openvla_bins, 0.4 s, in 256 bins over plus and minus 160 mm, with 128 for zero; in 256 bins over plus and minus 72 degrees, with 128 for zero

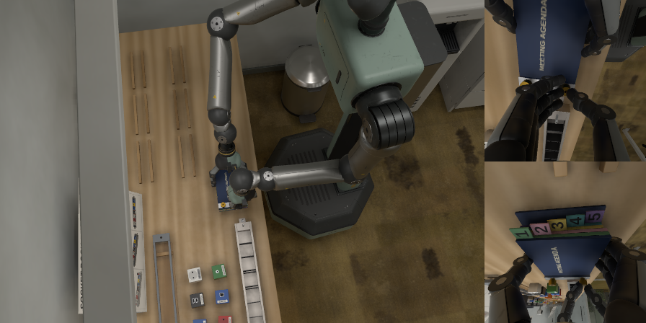R -46 72 1807, 5 72 69, 99 -13 7, 99, tips 0 -59 145, 23 55 147, 0 57 147, -23 57 146. L -1 137 1744, 0 34 94, 98 -19 6, 3, tips 0 11 145, 23 -9 147, 0 -9 147, -23 -10 147. Base. Camera 1758, -1 -33 -94

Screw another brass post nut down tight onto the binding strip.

128 128 128 128 128 128 169 128 128 128 128 128 128 128 128 128 128 128 128 129 127 128 130 157 211 11 128 128 128 128 128 128 128 128 128 128 128 128 128 128 128
